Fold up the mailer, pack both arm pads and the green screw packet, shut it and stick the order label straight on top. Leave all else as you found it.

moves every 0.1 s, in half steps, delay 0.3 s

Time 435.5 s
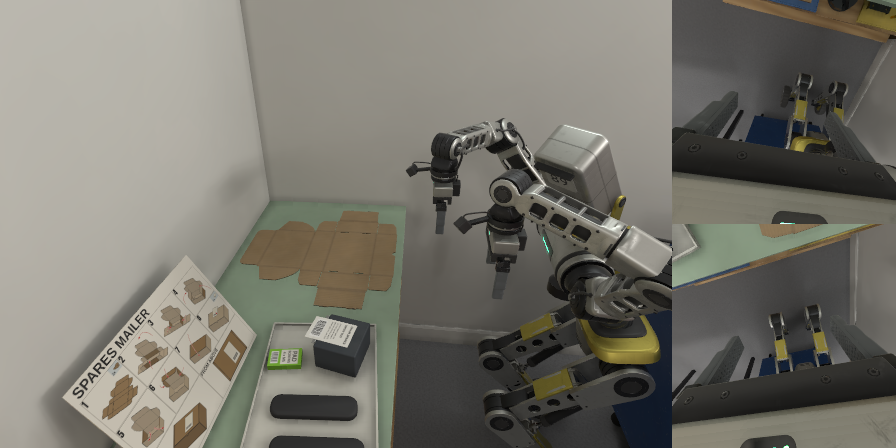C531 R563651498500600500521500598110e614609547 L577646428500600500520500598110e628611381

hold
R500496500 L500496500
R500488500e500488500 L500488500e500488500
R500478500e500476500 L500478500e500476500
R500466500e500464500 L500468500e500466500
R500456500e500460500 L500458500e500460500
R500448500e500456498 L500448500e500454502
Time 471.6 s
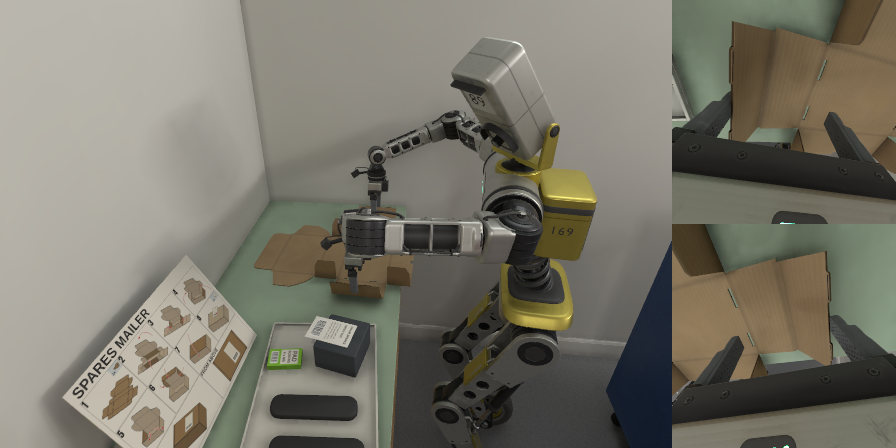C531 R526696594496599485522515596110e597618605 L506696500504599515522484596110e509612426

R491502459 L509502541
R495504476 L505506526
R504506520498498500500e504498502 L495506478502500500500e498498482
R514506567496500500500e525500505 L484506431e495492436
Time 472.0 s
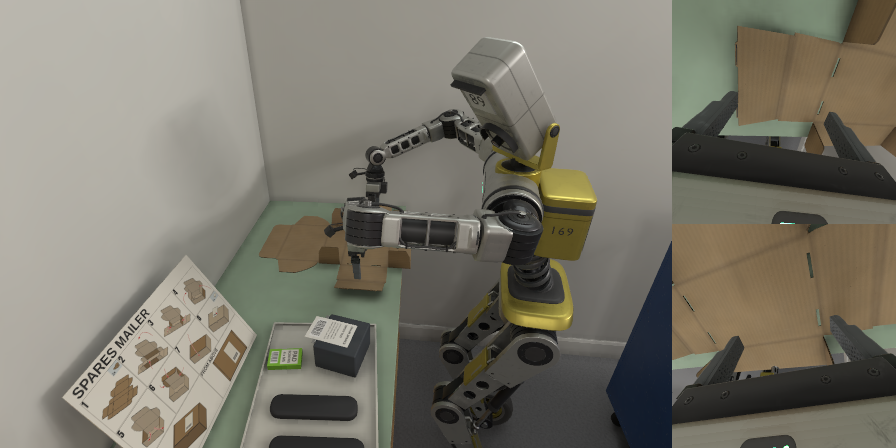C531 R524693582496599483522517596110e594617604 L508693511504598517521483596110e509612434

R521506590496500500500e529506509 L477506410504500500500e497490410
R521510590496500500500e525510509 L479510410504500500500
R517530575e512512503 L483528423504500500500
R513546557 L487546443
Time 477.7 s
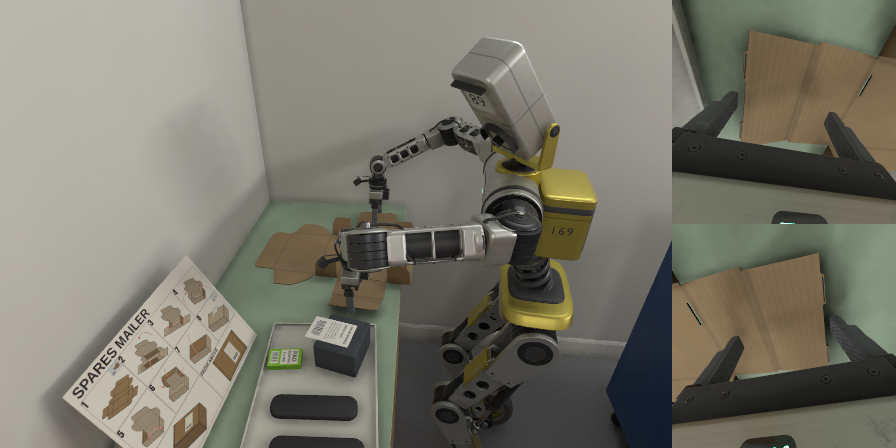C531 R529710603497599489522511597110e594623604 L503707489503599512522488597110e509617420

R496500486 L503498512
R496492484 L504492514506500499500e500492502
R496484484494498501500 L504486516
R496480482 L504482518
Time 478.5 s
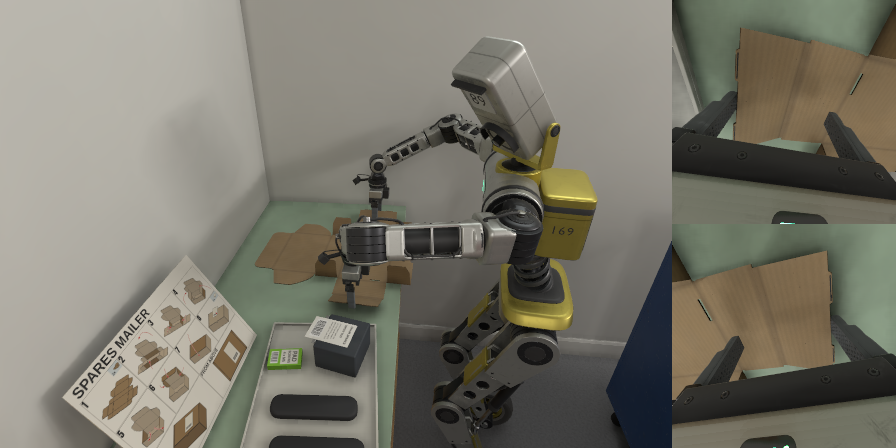C531 R528706601498599490522510597110e595621604 L503704491503599511522489597110e509615422

R495468474 L507474521506500497500
R492468469494498501500 L505474526506500499500
R492470463 L508474531
R491472455496500500500 L511474541
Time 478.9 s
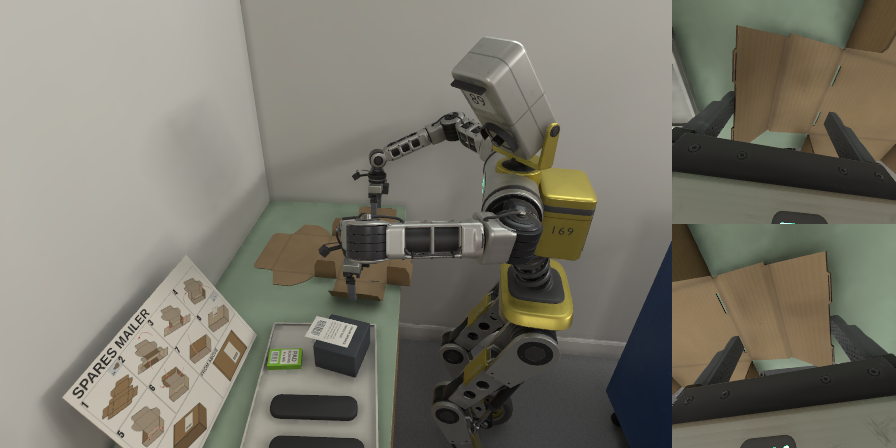C531 R527700598496599486522515596110e596620605 L504699495504599515522485596110e509614422

R488476447 L512478549e501488542
R488486445 L510486553e502494548
R488494447 L510494551e503498542
R489500457e483494494 L509502543
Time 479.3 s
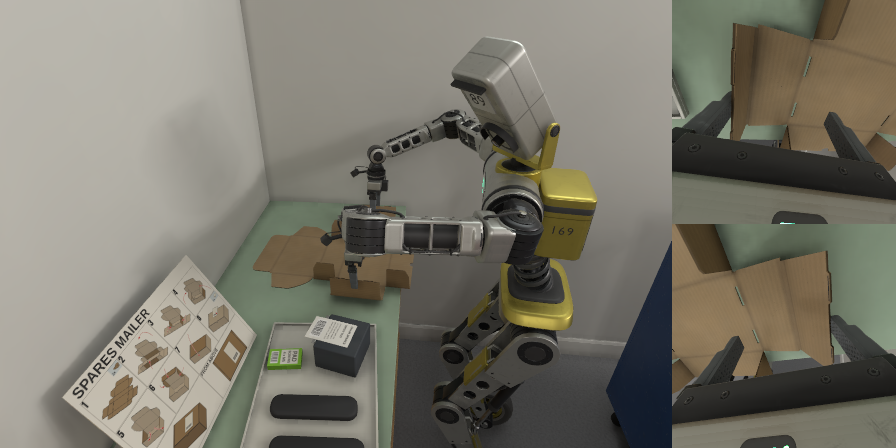C531 R525694590496599484522516596110e596618605 L506694502504599517522483596110e509612426

R493504473e487494495 L507504527502500500500
R504508518496500500500e508504503 L496506480504500500500
R515508563494500501500e527510509 L484508435
R520508586e533510510 L480508414504500500500
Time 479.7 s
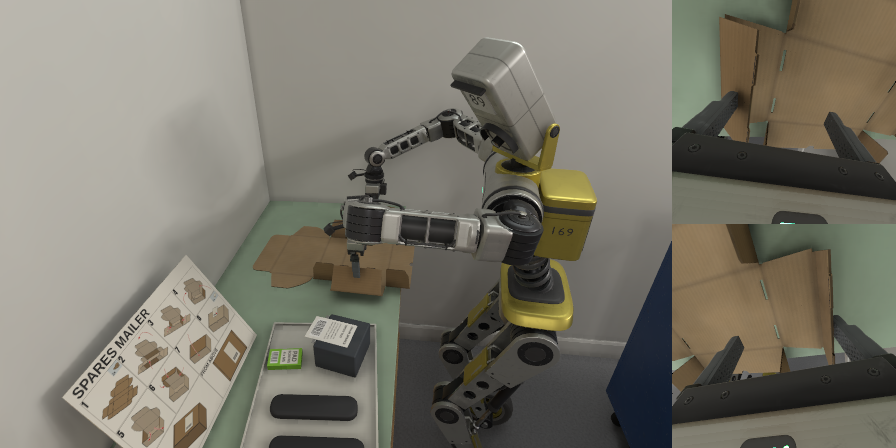C531 R523693579496599484522516596110e592616603 L508693512504599516522483596110e509612436

R520510586496500500500e525510507 L480512414504500498500
R519532572e510512503 L483530427504500498500
R512548555498500500500 L488548445
R505536530 L493536471
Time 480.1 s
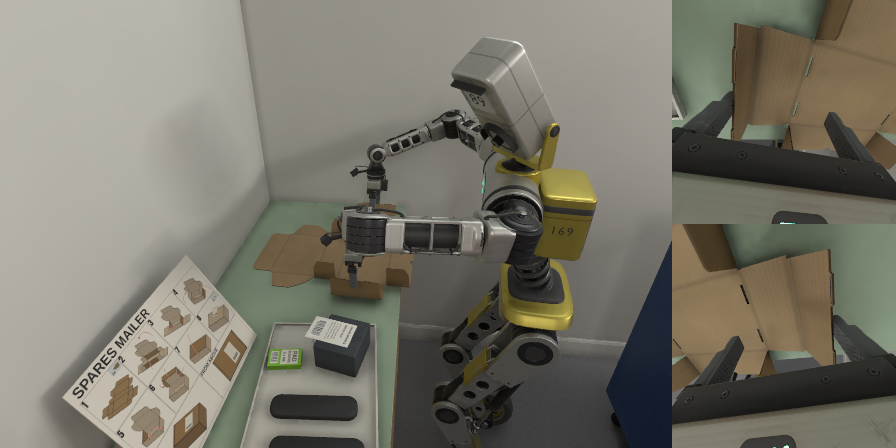C531 R526694593496598481522519596110e596618605 L505694499504598519522480596110e509611425

R501512512 L497514490
R500500502
hold
R500500500500500500460 L500498500500500500460
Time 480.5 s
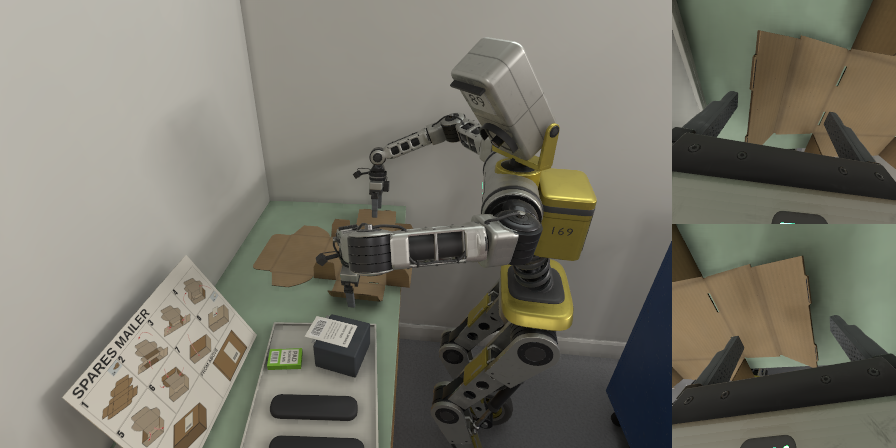C531 R528702602496598479522521595110e597621605 L503701489505598520521479595110e510615414

R500500500500500500460 L500498500500500500460
R500500496500500500460 L500498500500500500460
R493500479500500500460 L498500502500500500460
R490500463500500500460 L498500502500500500460
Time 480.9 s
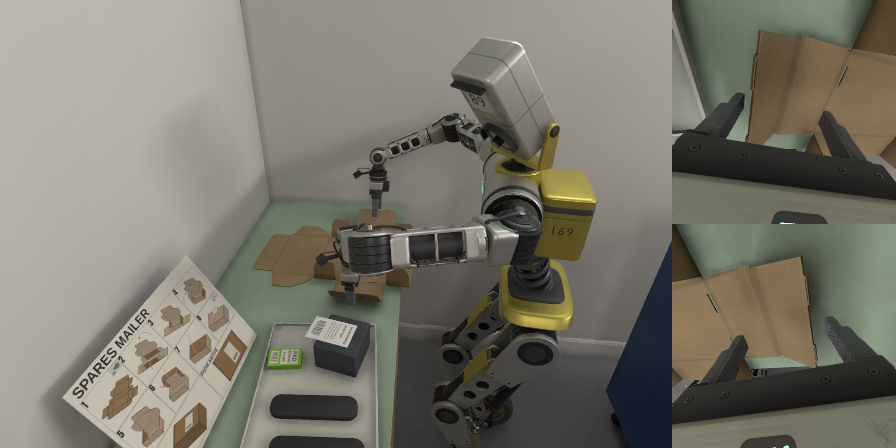C531 R528702603496598479522521595083e597621605 L503701489505598520521479595080e510615414

R493498471500500500470 L500500502500500500470
R497498488
hold
R500500500502500500500
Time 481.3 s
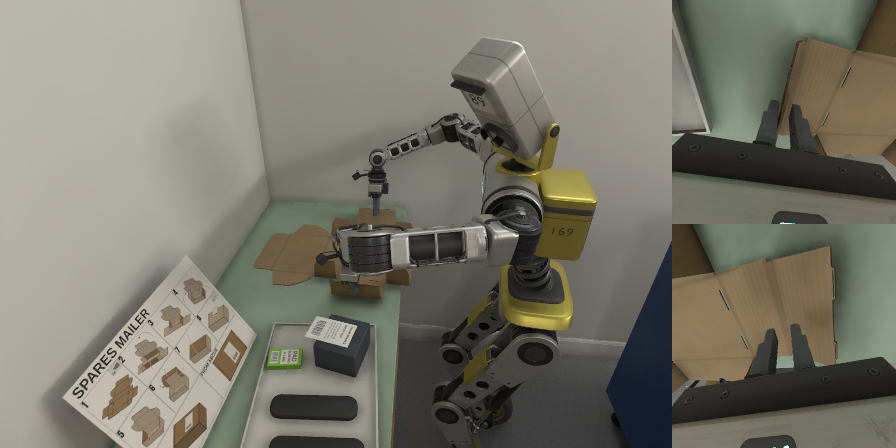C531 R527702597496598479521521595003e596621605 L502701489505598520521479595003e510615414

R500490498504500500500 L500490502496500502500
R499478494508500499500 L500480504492500503500
R499470492510500499500 L501472510488500503500
R497468488514500496500 L504468514486500504500
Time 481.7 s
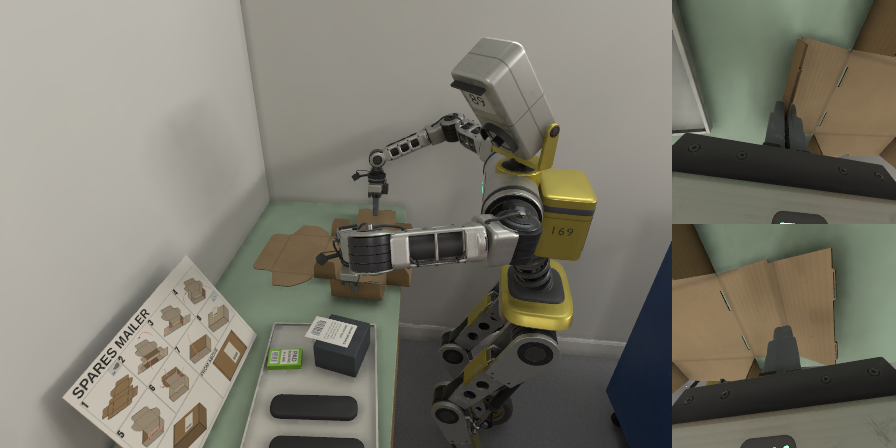C531 R527701597496598480522520596000e596621605 L503701489505598520521479596002e509615414

R496466482518500496500 L504464520484500504500
R495466474522500495500 L505462524480502504500
R492464469523500493500e471472489 L508462531477502507500
R489462461525500493500e462466484 L509464539473500507500
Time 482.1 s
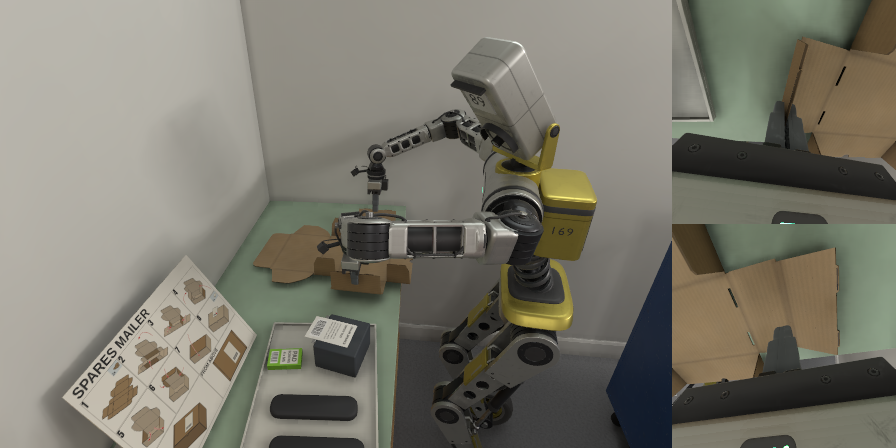C531 R526695595497599489522511597000e596618605 L503695491502599511521489597002e509611419

R489466455527500493500 L509468545473500507500e515474597
R490472451527500493500 L510470549473500507500
R490478449528500495500 L512476551473500507500
R488482447526500495500 L512484553475500507500
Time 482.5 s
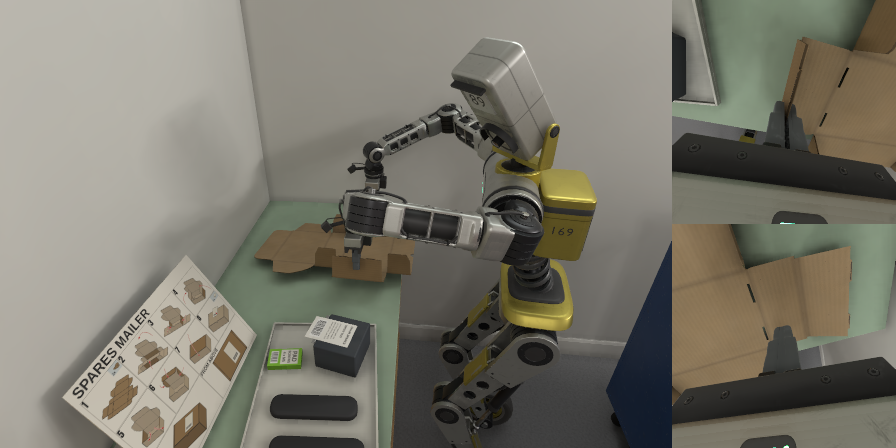C531 R525687587502600507522493597000e591612603 L505687499499600493522507597002e510605434

R488490449521500493500 L512490551477502507500
R489496459516500496500 L509496541482502504500
R500502500500500500500 L500502500502500500500
R511506541482500504500 L489506457520500496500
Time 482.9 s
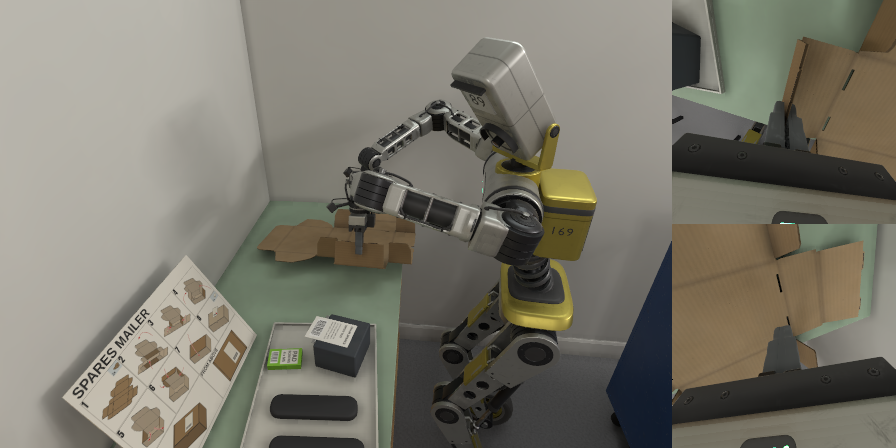C531 R522682576506596527521472594000e580607597 L507682510494596473521528594002e515604455

R515514561472500505500 L485512437528500495500e460482396
R513520559472498505500 L487520441526500495500e470490403
R508516537484500504500 L492514463516500496500
R504506514
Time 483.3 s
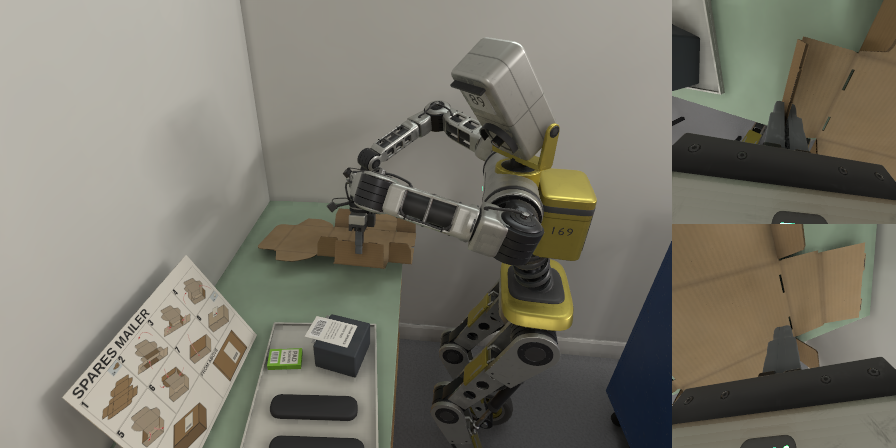C531 R523683580505598521522479595000e583608599 L506683506495598480522520595002e513603450

L500500498
hold
hold
hold
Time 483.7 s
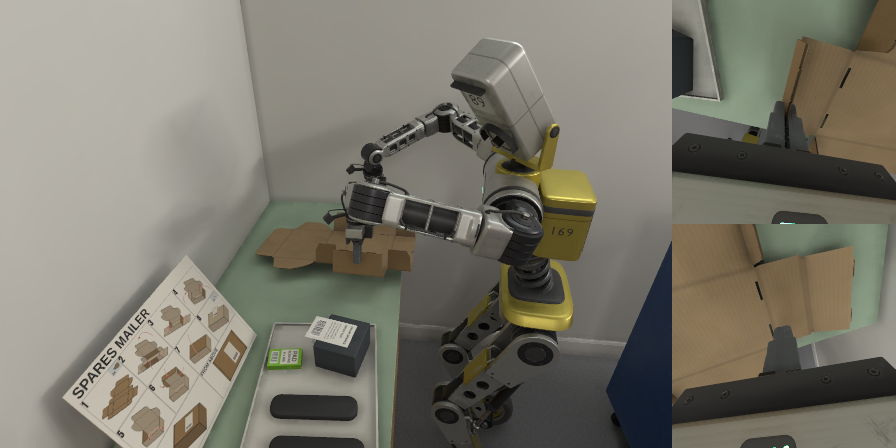C531 R524685585503599514522486597000e587610601 L505685501497599487522513597002e511603442

R508514531490500503540 L496524484518500496500
R516526565478500505540 L492548467535500492500
R521532578474500505534e548518518 L491558457543500489500
R519532576477500507500e540516513 L493556461541500489500
R519530578477500507500 L495548472526498495500
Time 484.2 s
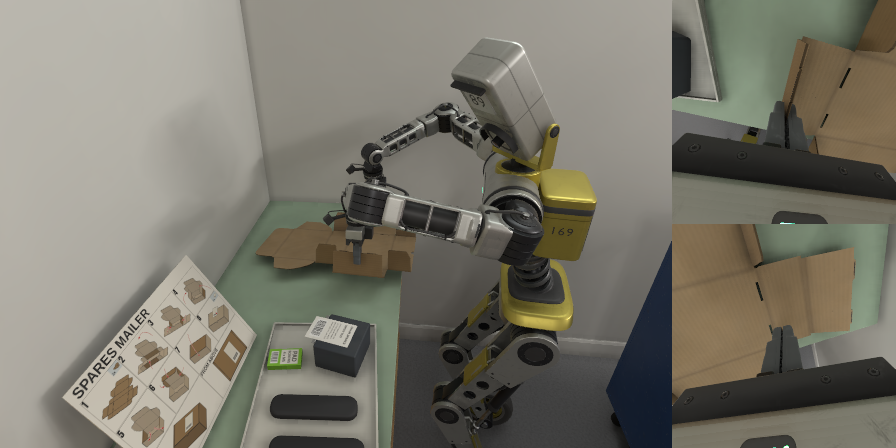C531 R525686587502599511522488597016e589611602 L505687500498600492523508597002e511604438

R519528574478500505500 L496534484510498499500
R512518547486500504500 L497518494
R504506516
hold
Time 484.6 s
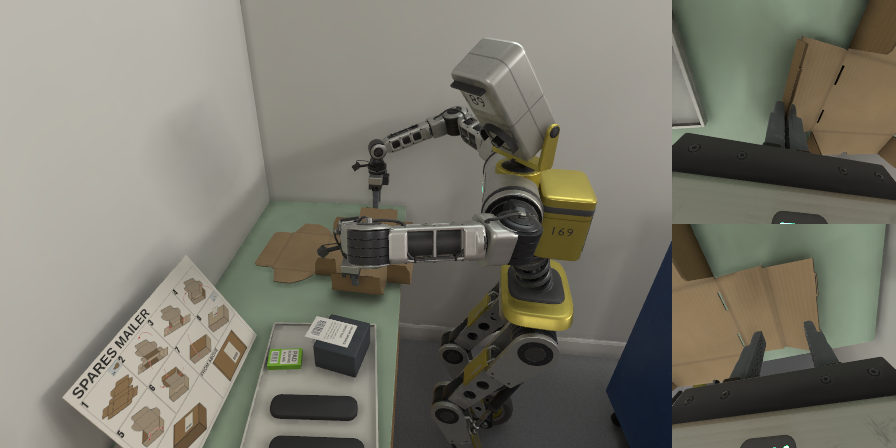C531 R529693604498600493522507597050e598616605 L503699492504598520522480595002e509614417

L500500500
hold
hold
R498536498
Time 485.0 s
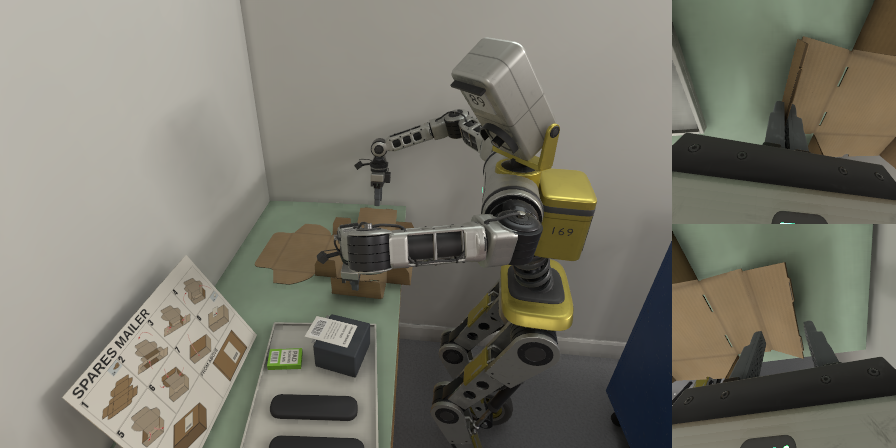C531 R530695610497599486522514597050e599618606 L503701491505598520522479595002e509615416

R498566496
R499556490
R496522486
R496506484
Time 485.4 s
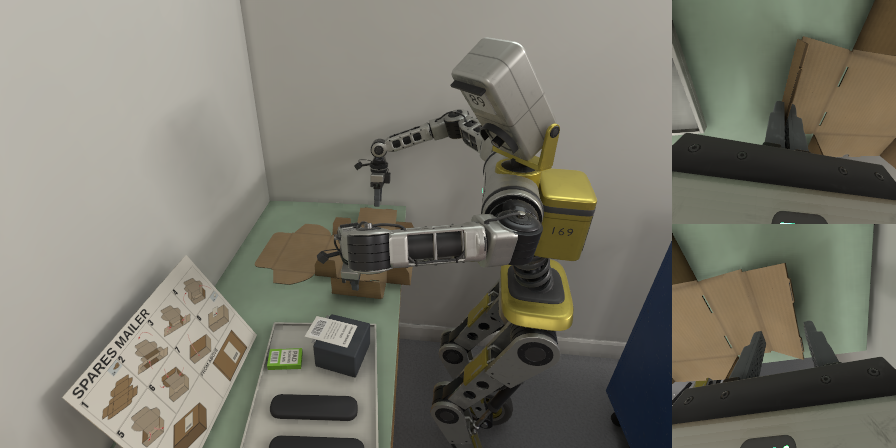C531 R530698610497599487522514597050e599619605 L503701491505598520522479595002e509615416

R496502484
R496490484498500500500
R496478480496500500500
R495474474496500500500
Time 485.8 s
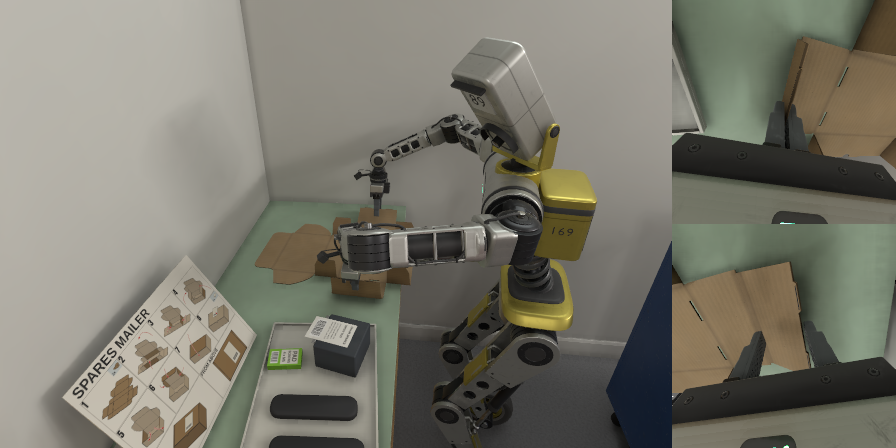C531 R529705607497599487522514597050e596622605 L503701491505598520522479595002e509615416

R492478469496500500500
R492490463496500500500e496488500
R489498461496500500500
R493502475
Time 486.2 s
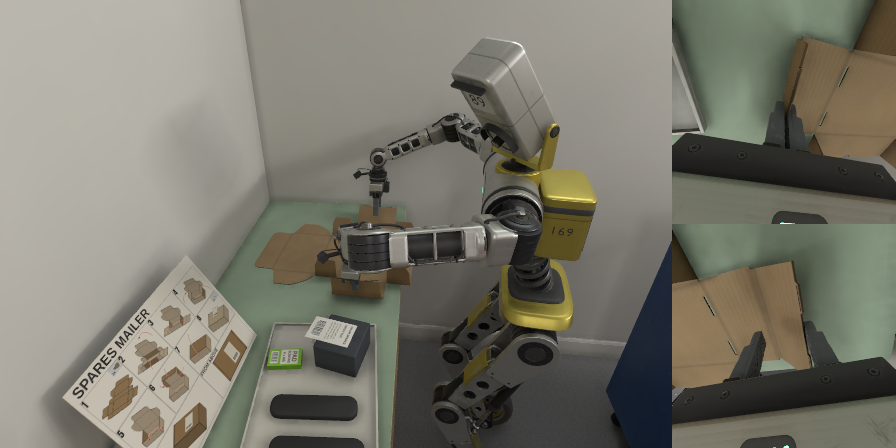C531 R529702603497599485522515596050e597621605 L503701491505598520522480595002e509615416

R499502490
hold
hold
R500502500500500500460
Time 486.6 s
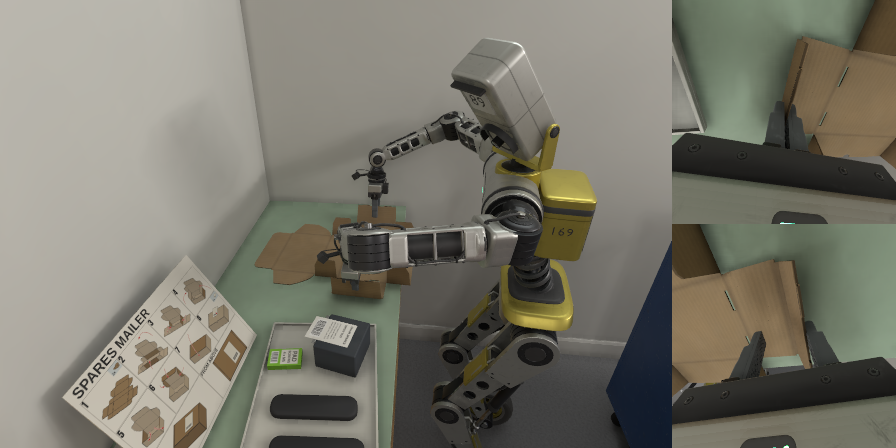C531 R527700596496599483522517596050e596619605 L503701491505598520522480595002e509615416

R500502502498500500460
R503506512496500500460 L500500502
R507508521492500503500 L500500504
R503506512
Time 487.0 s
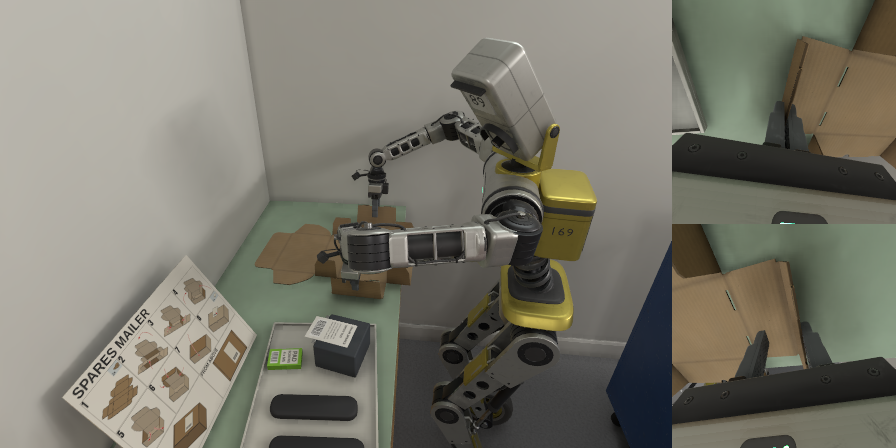C531 R527700596496599483522517596026e596619605 L503701491505598520522480595002e509615416

hold
hold
R500498500 L500500502
R498488498504500500500 L500490504498500502500
